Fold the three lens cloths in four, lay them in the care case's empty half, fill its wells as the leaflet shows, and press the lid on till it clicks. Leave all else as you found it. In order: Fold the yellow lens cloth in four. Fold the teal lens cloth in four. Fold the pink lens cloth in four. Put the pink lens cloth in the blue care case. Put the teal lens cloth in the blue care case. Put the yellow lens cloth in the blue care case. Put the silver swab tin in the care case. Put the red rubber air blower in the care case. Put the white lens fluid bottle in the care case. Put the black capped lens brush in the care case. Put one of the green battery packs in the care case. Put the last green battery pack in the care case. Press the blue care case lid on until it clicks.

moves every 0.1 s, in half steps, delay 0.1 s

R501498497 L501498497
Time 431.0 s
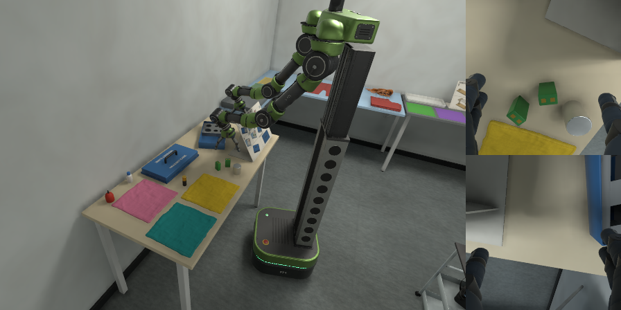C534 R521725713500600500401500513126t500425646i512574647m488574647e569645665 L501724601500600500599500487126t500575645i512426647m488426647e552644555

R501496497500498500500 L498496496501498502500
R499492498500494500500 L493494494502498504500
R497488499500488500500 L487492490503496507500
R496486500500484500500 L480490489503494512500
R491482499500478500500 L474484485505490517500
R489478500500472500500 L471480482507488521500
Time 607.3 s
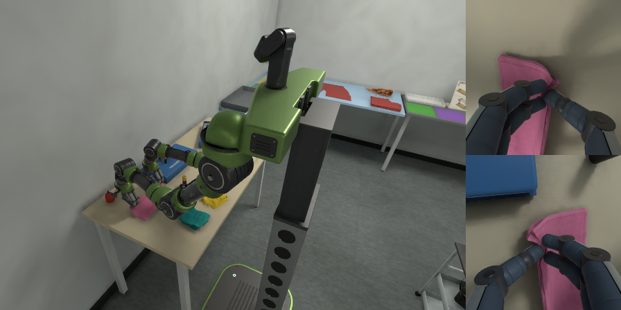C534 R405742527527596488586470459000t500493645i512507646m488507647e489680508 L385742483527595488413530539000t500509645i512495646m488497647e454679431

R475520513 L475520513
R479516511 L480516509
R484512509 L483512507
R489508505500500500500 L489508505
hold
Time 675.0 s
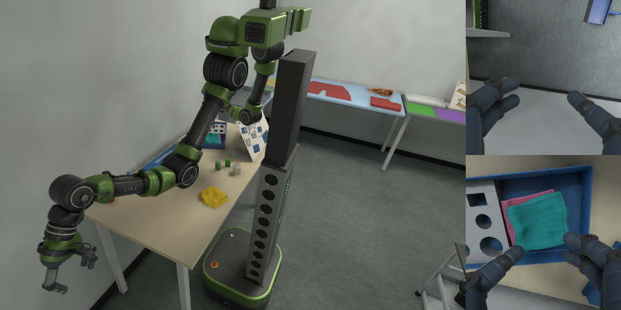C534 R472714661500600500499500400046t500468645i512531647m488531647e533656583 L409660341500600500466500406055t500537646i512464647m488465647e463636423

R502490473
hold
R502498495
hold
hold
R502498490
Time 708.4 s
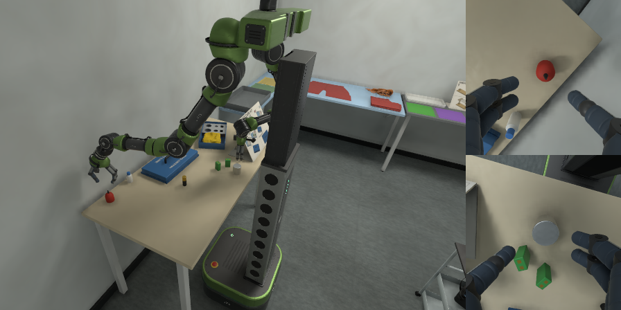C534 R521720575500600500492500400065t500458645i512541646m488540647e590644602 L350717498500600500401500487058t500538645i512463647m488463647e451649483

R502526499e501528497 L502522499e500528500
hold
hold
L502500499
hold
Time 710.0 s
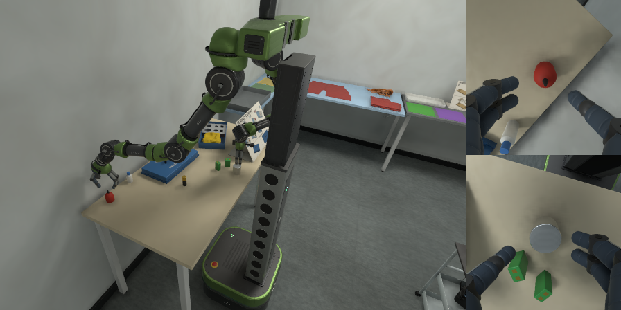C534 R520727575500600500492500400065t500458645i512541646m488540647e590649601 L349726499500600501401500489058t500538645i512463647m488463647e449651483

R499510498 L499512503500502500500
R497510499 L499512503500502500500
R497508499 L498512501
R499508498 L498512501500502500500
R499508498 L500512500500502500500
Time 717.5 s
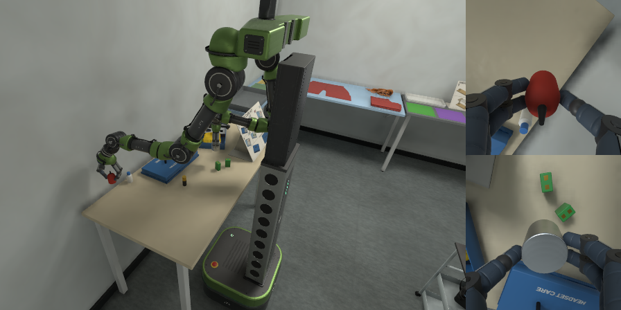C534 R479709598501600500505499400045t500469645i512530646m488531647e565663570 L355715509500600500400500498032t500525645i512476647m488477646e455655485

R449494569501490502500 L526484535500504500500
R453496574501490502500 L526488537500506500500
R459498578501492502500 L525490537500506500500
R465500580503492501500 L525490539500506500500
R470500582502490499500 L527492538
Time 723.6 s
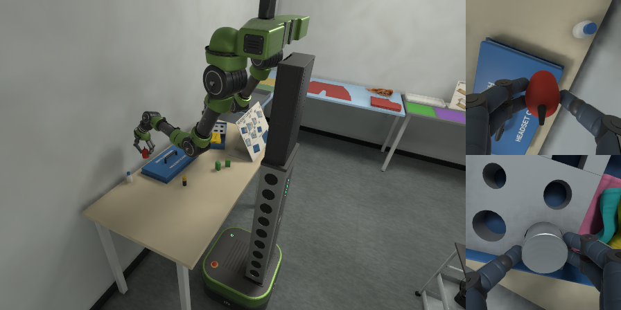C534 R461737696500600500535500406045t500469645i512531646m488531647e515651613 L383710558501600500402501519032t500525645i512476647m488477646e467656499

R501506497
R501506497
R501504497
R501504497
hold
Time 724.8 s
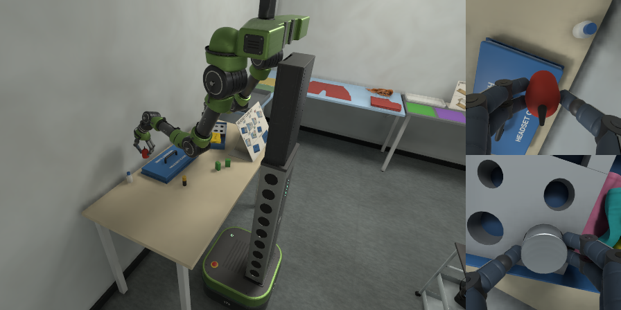C534 R461739696500600500535500406045t500468645i512530646m488530646e514651614 L383710558501600500402501519031t500525645i512476646m488477646e467656499

hold
R501496497
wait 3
Rt500505499i500496499m500496499
Rt500501500i500499500m500499500
R501498497t500499500i500501500m500501500
Rt500497500i500503500m500502500
Rt500496500i500504500m500504500
Rt500496500i500504500m500504500
Ri500504500
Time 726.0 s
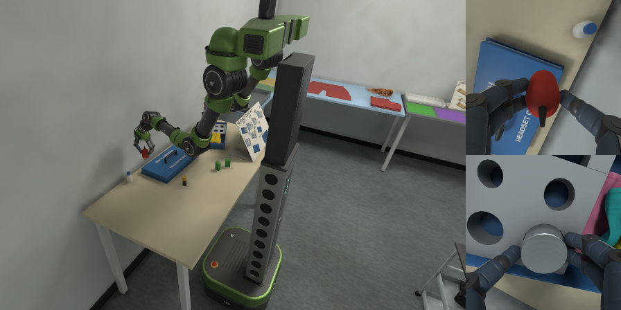C534 R461739696500600500535500406054t500463645i512534646m488535647e514651614 L383710558501600500402501519031t500525645i512476646m488477646e467656499

Rm500502500
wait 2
R503488497
R503478497 L503498497
R503464497 L507498495
R503448497 L509498496
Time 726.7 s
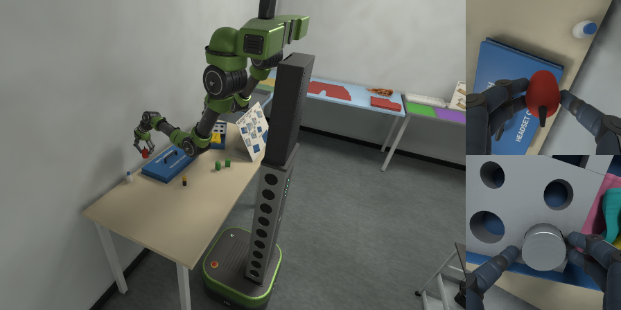C534 R461735696500600500535500406057t500463645i512536646m488536647e515652613 L384710558501600500402501519031t500525645i512476646m488477646e467656498

R502432495 L511498495
R504420490 L513496495
R503412477 L513496495
R506410463 L515496494
R505412450 L515496494501502502500
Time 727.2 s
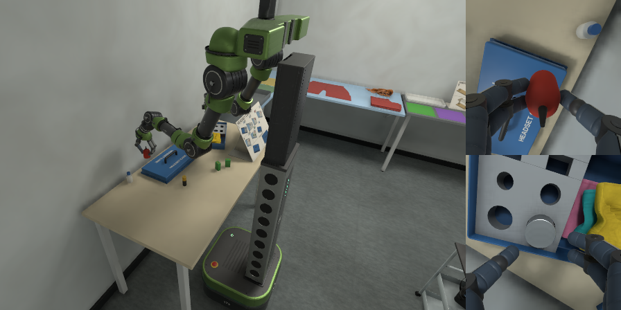C534 R462720693500600500535500406057t500463645i512536646m488536647e519656606 L386710557500600500402501519031t500525645i512476646m488477646e469657497

R507416440499498498500 L515496494
R506420432 L515496494
R507422430500496500500 L515496494
R506424428 L515498494
R507428425 L515496494
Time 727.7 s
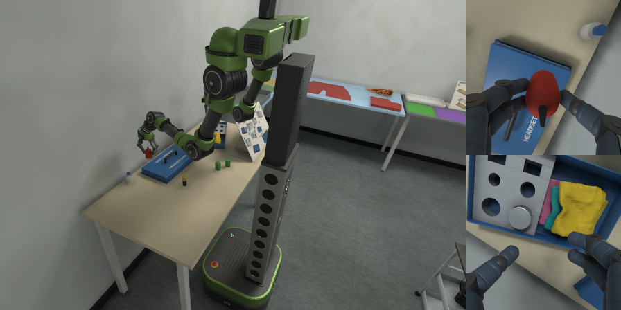C534 R463702679500600501536501407057t500463645i512536646m488536647e524660596 L389709556500600500402500519031t500525645i512476646m488477646e471659496

R506430423499498498500 L515496494
R508432421 L515496494
R507434419499496498500 L515496494
R506438417 L515496494
R505440415498496501500 L516498496
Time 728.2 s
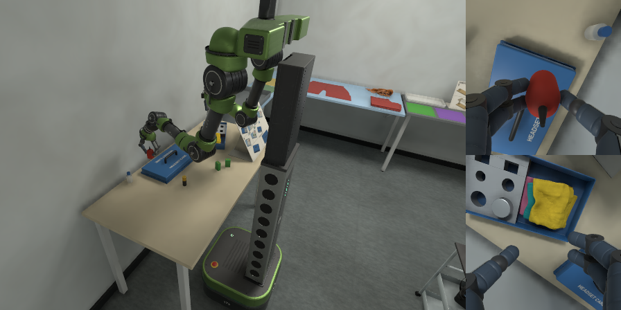C534 R464688662500600501538501408057t500463645i512536646m488536647e528663588 L392709556500600500402500519031t500525645i512476646m488477646e474660494

R505442415 L516498496
R506446413 L516496496
R505450409497498499500 L516496496
R506454406499496498500 L515496494
R506456406 L515496494
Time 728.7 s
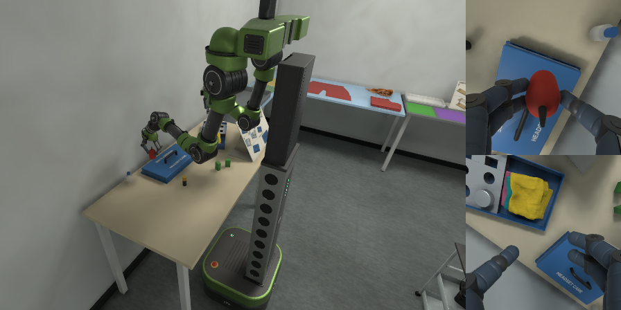C534 R465676643500600500540500408057t500463645i512536646m488536647e532664582 L395708555500600500402500519031t500525645i512476646m488477646e476661493

R506462408500496500500 L515496494
R504466413 L515496494
R505474424 L511496495
R503478436498498501500 L510498498
R503484451 L508498499i500507499
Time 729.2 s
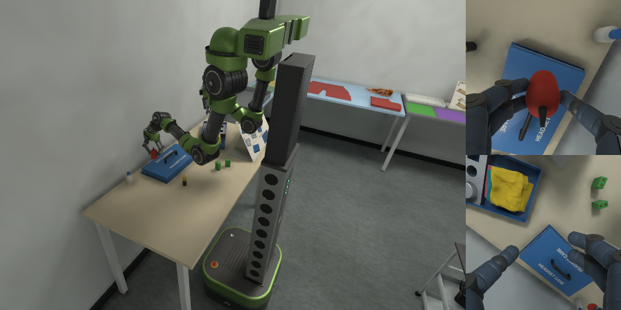C534 R466669625500600501542501409057t500463645i512536646m488536647e535665577 L397708554500600500402500519031t500525645i512476646m488477646e477661492

R504490464 L507498497
R503494477
hold
hold
hold
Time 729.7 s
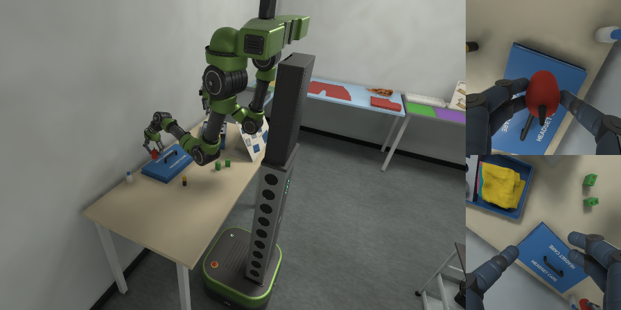C534 R466668620500600500542500409057t500463645i512536646m488536647e536665576 L398708554500600500402500519031t500525645i512476646m488477646e478661491

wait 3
R502500499
hold
hold
B501497496
B505487485
B511473470
B516461456
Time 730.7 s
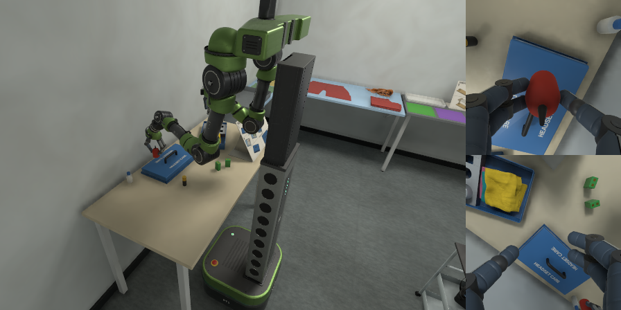C534 R471667627500600501538501408057t500463645i512536646m488536647e539665582 L400708564500600501403500524031t500525645i512476646m488477646e477661500

B518452445
B520446439
B520445439
B518450443
B515459452
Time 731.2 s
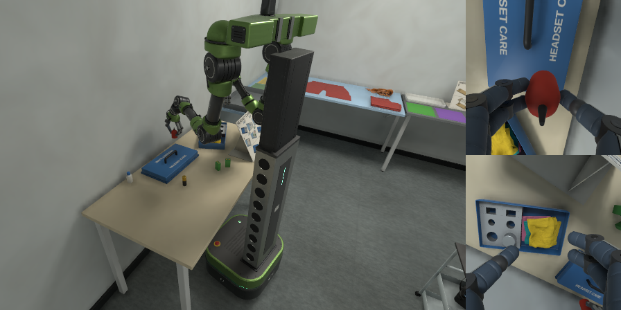C534 R502669673500600499517499401057t500463645i512536646m488536647e558665610 L419708626500600499410500544031t500525645i512476646m488477646e480662543

L501496487 B511470464
B506483480
hold
hold
hold
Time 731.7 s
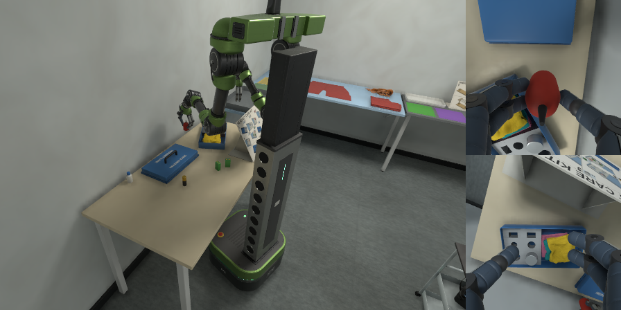C534 R513668682500600500510500401057t500463645i512536646m488536647e565665617 L427708641500600500414500550031t500525645i512476646m488477646e483662556

hold
hold
hold
hold
hold
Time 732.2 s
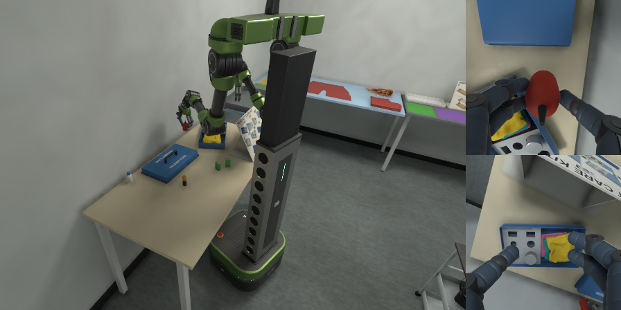C534 R514669683500600500510500401057t500463645i512536646m488536647e565665618 L428708642500600500414500551031t500525645i512476646m488477646e482661556

hold
hold
hold
hold
hold
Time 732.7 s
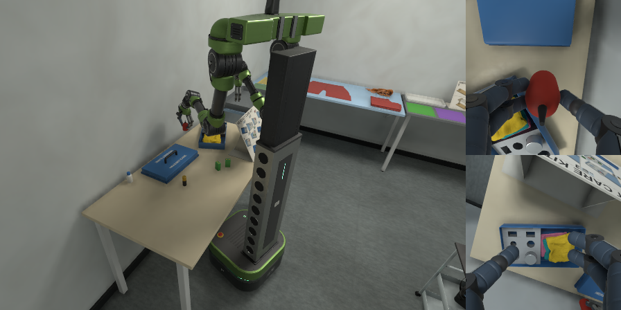C534 R513668682500600500510500401057t500463645i512536646m488536647e565665618 L428708642500600500414500551031t500525645i512476646m488477646e482661556

B503493491
B508480476
B514465459
B517455446
B519450440
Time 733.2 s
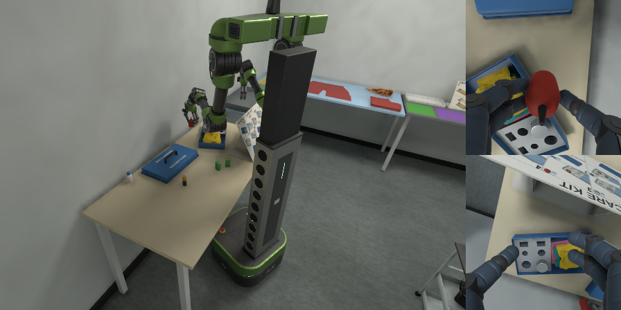C534 R532668697500600501499501400057t500463645i512536646m488536647e577665628 L443708666500600501420500560031t500525645i512476646m488477646e488661577

B519450441
B517457448
B512468461
B506483478
hold
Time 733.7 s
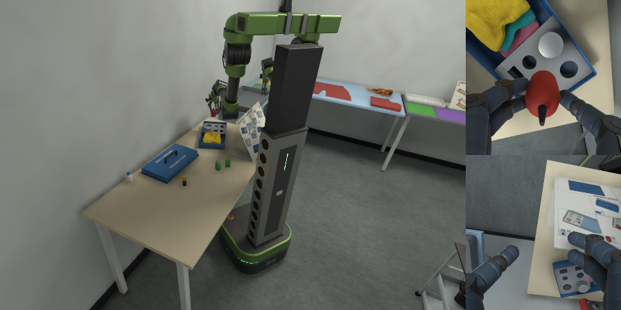C534 R568669720499600500482499402057t500463645i512536646m488536647e598665642 L474708704499600499431500573031t500525645i512476646m488477646e502662605

hold
hold
hold
hold
hold
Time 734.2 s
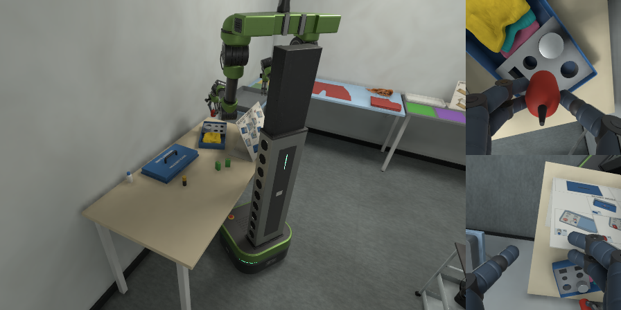C534 R565668718500600500482500402057t500463645i512536646m488536647e597665641 L472708703500600500431500572031t500525645i512476646m488477646e501661605

hold
hold
hold
hold
hold
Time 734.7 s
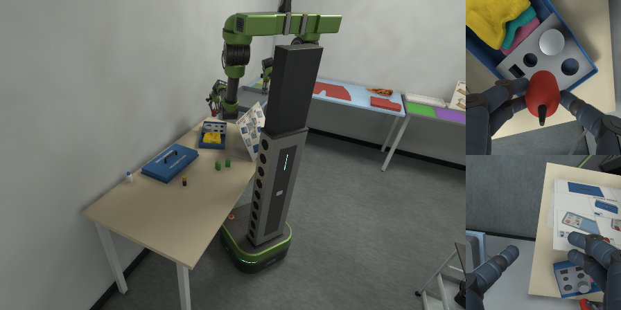C534 R566668718500600500482500402057t500463645i512536646m488536647e598665642 L472708703500600500431500572031t500525645i512476646m488477646e501661605

hold
L496502506
L489504511
L480510519500498500500
L472514527
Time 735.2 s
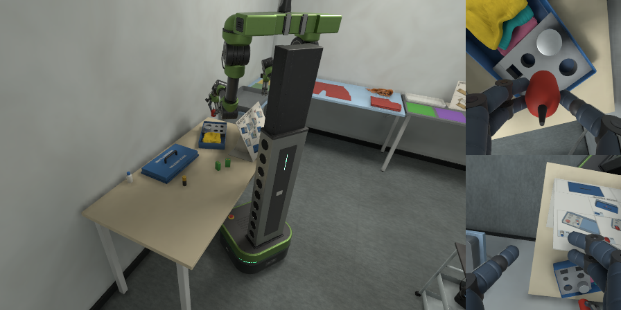C534 R566668718500600500482500402057t500463645i512536646m488536647e598665642 L471709705500600500431500572031t500525645i512476646m488477646e500661607

L467522534500496500500
L463532540
L464540539
L467548536502498499500
L477558523
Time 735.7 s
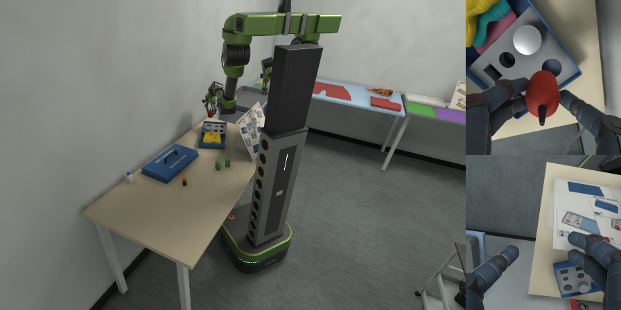C534 R566668718500600500482500402057t500463645i512536646m488536647e598665642 L463717713500600499430500571031t500525645i512476646m488477646e497657617

L487564510
L496562502
L499554498
L501542497
L501530497
